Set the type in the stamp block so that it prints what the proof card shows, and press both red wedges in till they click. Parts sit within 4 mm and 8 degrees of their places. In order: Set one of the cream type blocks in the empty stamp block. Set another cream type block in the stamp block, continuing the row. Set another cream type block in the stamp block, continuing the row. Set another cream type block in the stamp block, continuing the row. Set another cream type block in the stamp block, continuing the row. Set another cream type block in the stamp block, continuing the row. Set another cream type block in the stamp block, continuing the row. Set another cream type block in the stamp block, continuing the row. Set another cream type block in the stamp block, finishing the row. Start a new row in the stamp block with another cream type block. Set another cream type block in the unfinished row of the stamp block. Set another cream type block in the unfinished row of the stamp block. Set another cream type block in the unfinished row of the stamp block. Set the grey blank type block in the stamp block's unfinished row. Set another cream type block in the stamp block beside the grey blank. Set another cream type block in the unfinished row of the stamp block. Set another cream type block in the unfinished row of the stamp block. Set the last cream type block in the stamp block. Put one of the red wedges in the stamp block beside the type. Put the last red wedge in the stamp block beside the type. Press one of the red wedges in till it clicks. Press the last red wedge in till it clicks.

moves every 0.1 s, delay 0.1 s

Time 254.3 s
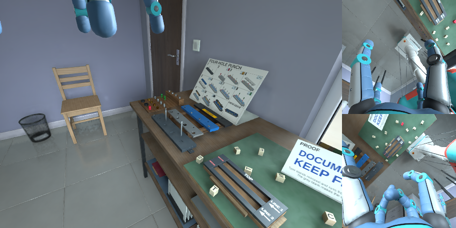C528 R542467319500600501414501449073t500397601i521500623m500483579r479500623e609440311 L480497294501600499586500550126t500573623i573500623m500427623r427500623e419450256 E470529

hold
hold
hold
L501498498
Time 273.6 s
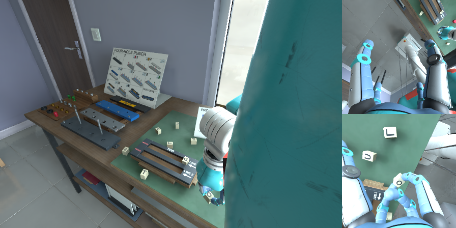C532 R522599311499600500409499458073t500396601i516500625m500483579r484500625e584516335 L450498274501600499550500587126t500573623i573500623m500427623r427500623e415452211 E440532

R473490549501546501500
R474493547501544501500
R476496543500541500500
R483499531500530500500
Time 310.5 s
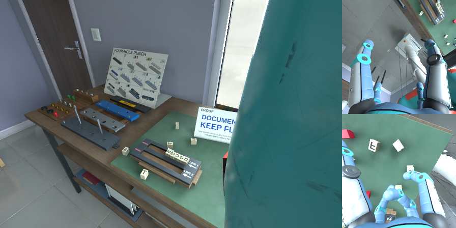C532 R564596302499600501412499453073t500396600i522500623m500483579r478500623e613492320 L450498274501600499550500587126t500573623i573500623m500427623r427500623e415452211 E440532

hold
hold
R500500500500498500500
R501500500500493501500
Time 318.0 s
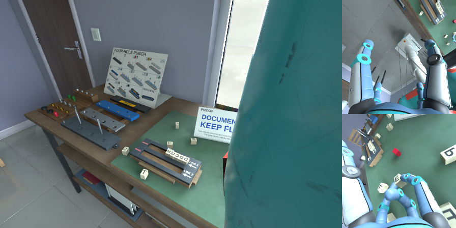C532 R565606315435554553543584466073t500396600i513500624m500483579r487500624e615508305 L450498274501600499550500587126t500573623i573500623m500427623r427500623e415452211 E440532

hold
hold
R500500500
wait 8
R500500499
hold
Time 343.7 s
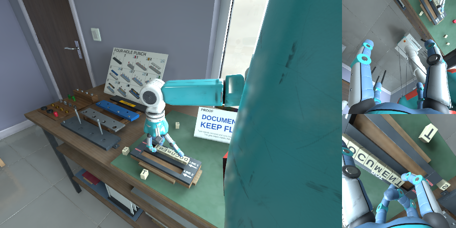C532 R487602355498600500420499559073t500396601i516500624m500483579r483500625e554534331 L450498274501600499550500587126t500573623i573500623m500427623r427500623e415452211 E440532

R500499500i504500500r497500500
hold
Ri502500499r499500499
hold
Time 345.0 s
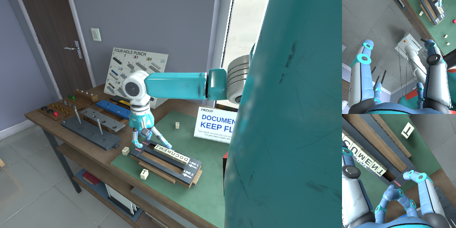C532 R473596355498600499413499548073t500396601i521500623m500483579r479500623e542532334 L450498274501600499550500587126t500573623i573500623m500427623r427500623e415452211 E440532

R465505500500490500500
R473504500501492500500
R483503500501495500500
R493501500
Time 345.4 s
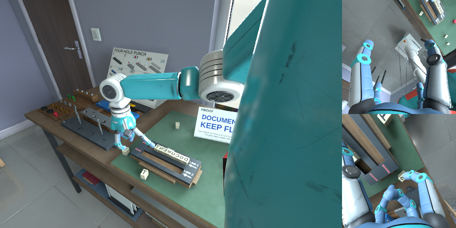C532 R458599355499600499407500536073t500396601i521500623m500483579r479500623e526530333 L450498274501600499550500587126t500573623i573500623m500427623r427500623e415452211 E440532

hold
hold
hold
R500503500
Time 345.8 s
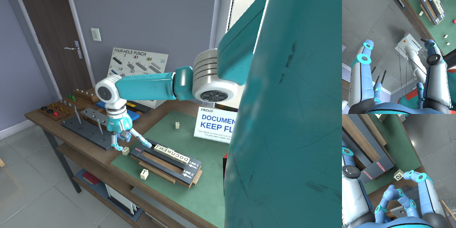C532 R456599355499600499406499534073t500396601i521500623m500483579r479500623e524530333 L450498274501600499550500587126t500573623i573500623m500427623r427500623e415452211 E440532

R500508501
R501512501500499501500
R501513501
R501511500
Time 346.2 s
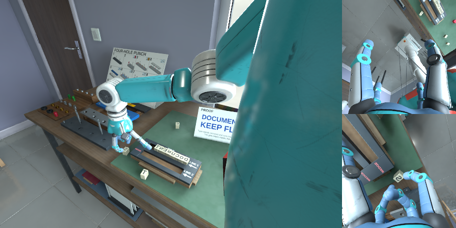C532 R456603355499600499406499534073t500396601i521500623m500483579r479500623e523530332 L450498274501600499550500587126t500573623i573500623m500427623r427500623e415452211 E440532

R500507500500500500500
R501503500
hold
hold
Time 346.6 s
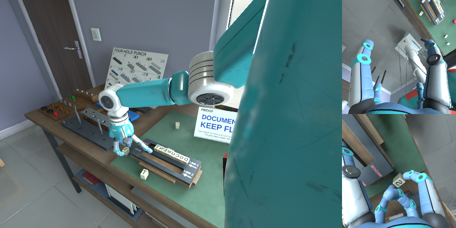C532 R456607356499600499406499533073t500396601i521500623m500483579r479500623e521530331 L450498274501600499550500587126t500573623i573500623m500427623r427500623e415452211 E440532

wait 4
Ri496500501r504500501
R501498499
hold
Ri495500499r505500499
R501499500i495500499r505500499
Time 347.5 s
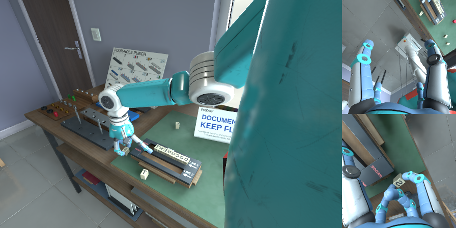C532 R456607355498600499406499533073t500396601i518500624m500483579r482500625e522531331 L450498274501600499550500587126t500573623i573500623m500427623r427500623e415452211 E440532

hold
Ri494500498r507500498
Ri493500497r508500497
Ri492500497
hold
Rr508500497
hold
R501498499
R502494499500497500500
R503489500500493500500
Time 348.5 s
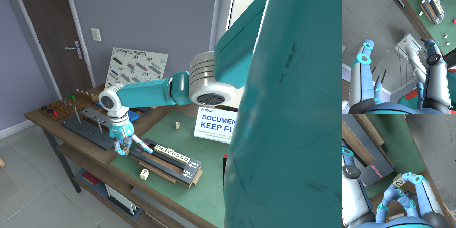C532 R457606355498600499406499533073t500396601i516500624m500483579r484500625e522531331 L450498274501600499550500587126t500573623i573500623m500427623r427500623e415452211 E440532

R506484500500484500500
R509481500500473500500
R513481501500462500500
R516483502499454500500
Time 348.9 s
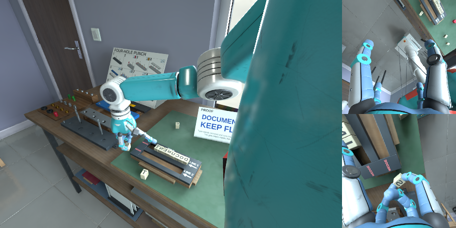C532 R459600356498600500400498503073t500396601i516500625m500483579r484500625e526529334 L450498274501600499550500587126t500573623i573500623m500427623r427500623e415452211 E440532

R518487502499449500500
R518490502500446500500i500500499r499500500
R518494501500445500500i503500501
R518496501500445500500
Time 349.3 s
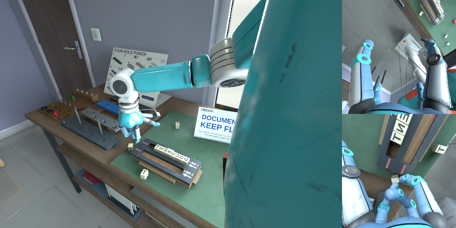C532 R466595357498600499426498433073t500396601i511500622m500483579r490500622e535524341 L450498274501600499550500587126t500573623i573500623m500427623r427500623e415452211 E440532

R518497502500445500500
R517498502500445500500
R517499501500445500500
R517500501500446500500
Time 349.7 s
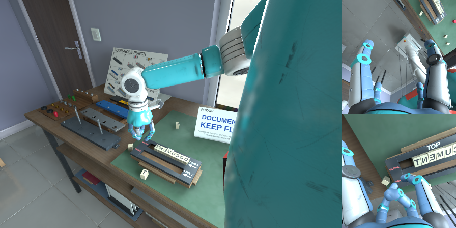C532 R473594358498600499497499400073t500396601i513500623m500483579r487500623e542519346 L450498274501600499550500587126t500573623i573500623m500427623r427500623e415452211 E440532

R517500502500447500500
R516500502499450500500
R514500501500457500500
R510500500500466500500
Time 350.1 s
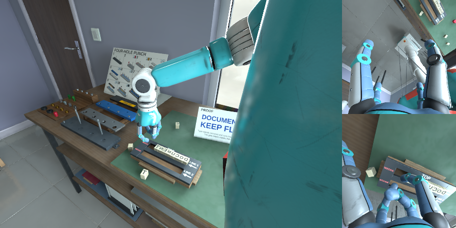C532 R480595359498600499567501425073t500396601i513500623m500483579r487500623e547513349 L450498274501600499550500587126t500573623i573500623m500427623r427500623e415452211 E440532

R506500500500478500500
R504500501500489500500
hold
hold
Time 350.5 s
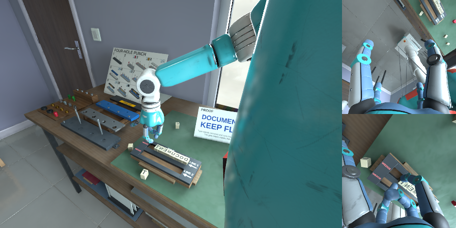C532 R482595359498600499585501447073t500396601i513500623m500483579r487500623e548511350 L450498274501600499550500587126t500573623i573500623m500427623r427500623e415452211 E440532

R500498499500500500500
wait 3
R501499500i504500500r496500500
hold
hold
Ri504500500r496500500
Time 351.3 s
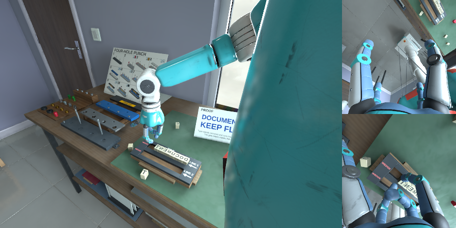C532 R482595359498600499585501447073t500396601i515500623m500483579r485500623e549511350 L450498274501600499550500587126t500573623i573500623m500427623r427500623e415452211 E440532

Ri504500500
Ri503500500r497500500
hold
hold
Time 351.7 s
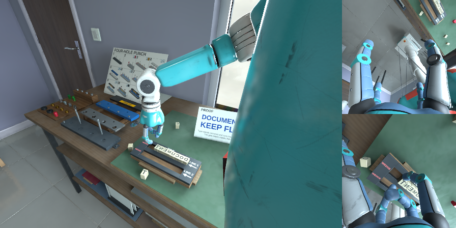C532 R482596359498600499585501447073t500396601i519500623m500483579r481500623e549511350 L450498274501600499550500587126t500573623i573500623m500427623r427500623e415452211 E440532

hold
R493500501499508499500
R485501503497518497500
R474501505495530494500
R466501508492539493500
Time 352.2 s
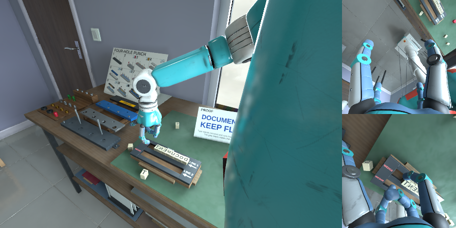C532 R479596359500600497578498437073t500396601i520500623m500483579r480500623e544513350 L450498274501600499550500587126t500573623i573500623m500427623r427500623e415452211 E440532

R463502508491543494500
R465502508491542495500
R473502506492534497500
R482501505494524499500
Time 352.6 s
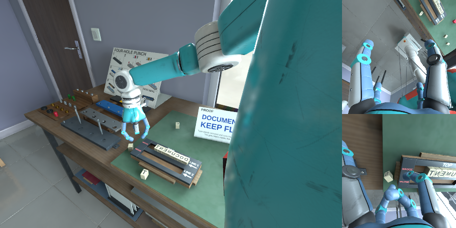C532 R465598362503598481528481406073t500396601i520500623m500483579r480500623e524517344 L450498274501600499550500587126t500573623i573500623m500427623r427500623e415452211 E440532

R492500503497512499500
R498499501500504500500
hold
hold
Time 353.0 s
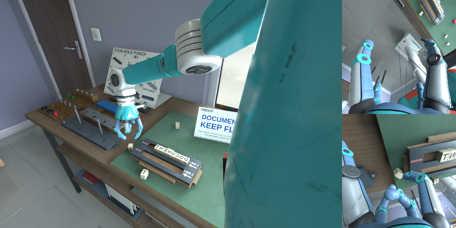C532 R459598363500597474506474404073t500396600i520500623m500483579r480500623e515516340 L450498274501600499550500587126t500573623i573500623m500427623r427500623e415452211 E440532

R501501499
R501505498500500500500
R501509497
R501510497
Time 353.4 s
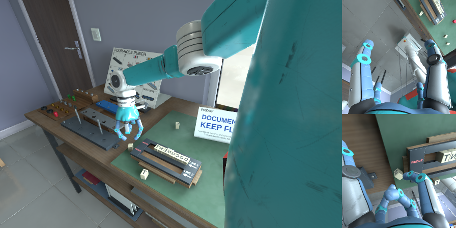C532 R459600363500597475506475403073t500396600i520500623m500483579r480500623e515517340 L450498274501600499550500587126t500573623i573500623m500427623r427500623e415452211 E440532

R501510498
R501509499
R501507499
R501504499
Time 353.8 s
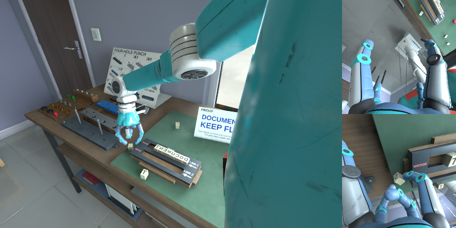C532 R460605362500597475506475403073t500396600i520500623m500483579r480500623e511518337 L450498274501600499550500587126t500573623i573500623m500427623r427500623e415452211 E440532

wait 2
R501499499
hold
Ri496500501r504500501
hold
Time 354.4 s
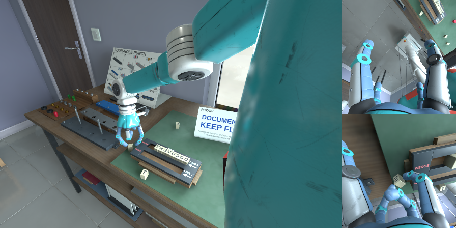C532 R460606362500597475506475403073t500396600i520500623m500483579r480500623e509518336 L450498274501600499550500587126t500573623i573500623m500427623r427500623e415452211 E440532

hold
Ri496500500r504500500
Ri496500500r504500500
Ri496500500r504500500
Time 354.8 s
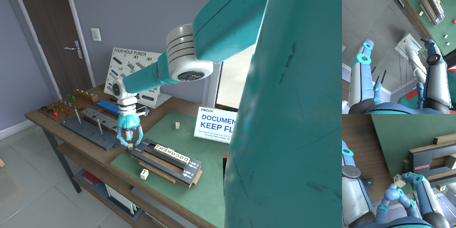C532 R460606362500597475506475403073t500396600i516500624m500483579r484500624e510518336 L450498274501600499550500587126t500573623i573500623m500427623r427500623e415452211 E440532

Ri495500499r505500499
Ri495500499r506500499
Ri494500498r507500498
Ri493500497r508500497
Ri492500497
hold
Ri492500496r508500496
R501497500
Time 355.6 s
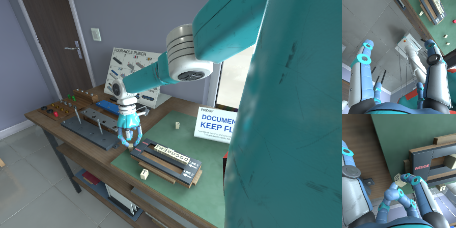C532 R460606362500597475506475403073t500396600i513500625m500483579r487500625e510518336 L450498274501600499550500587126t500573623i573500623m500427623r427500623e415452211 E440532

R503490501503499500500
R507482503507498501500
R515481505512495501500
R520483506516493502500
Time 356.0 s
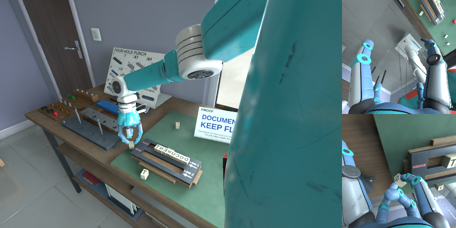C532 R461603363500598480507480402073t500396600i513500624m500483579r487500625e518519340 L450498274501600499550500587126t500573623i573500623m500427623r427500623e415452211 E440532

R522485507520491503500
R527490510525489505500
R533496511529487507500
R536501512531486510500
